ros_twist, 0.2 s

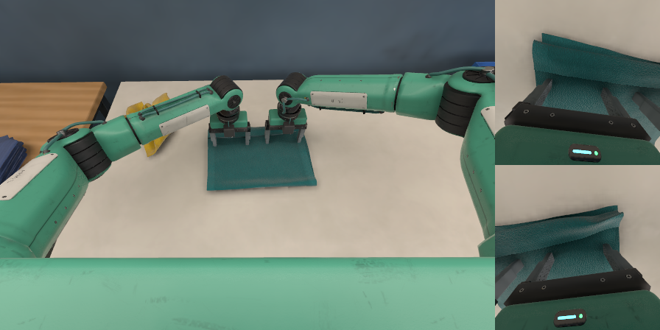R 641 -124 22, -1 0 -100, 4 -100 0, 99. L 631 55 22, 0 0 -100, 5 -100 0, 99. Base. Head 0 57. Camera 126 0 666, 54 0 -84, 0 -100 0

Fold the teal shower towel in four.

right_twist: {linear: {x: 0.019, y: -0.001, z: 0.014}, angular: {x: 0.00, y: 0.00, z: 0.00}}
right_gripper: {position: 0.099}
left_twist: {linear: {x: 0.019, y: 0.002, z: 0.015}, angular: {x: 0.00, y: 0.00, z: 0.00}}
left_gripper: {position: 0.099}
cmd_vel: {linear: {x: 0.000, y: 0.000}, angular: {z: 0.00}}
head: {pan: 0.00, tilt: 0.00}
